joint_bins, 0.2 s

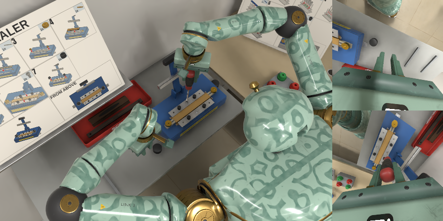R joints 131 14 -100 90 -95 107 -97, 465 -18 233, 1 0 -100, 68 73 0, 29. L joints 140 57 -120 136 -101 95 -121, 359 231 142, 0 0 -100, -28 96 0, 19. Torso joints 266. Base. Camera 1 392 1096, 41 -27 -87, -55 -83 1

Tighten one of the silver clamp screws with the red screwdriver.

130 129 126 129 130 126 40 1 128 128 128 128 128 128 128 45 128 128 128 128
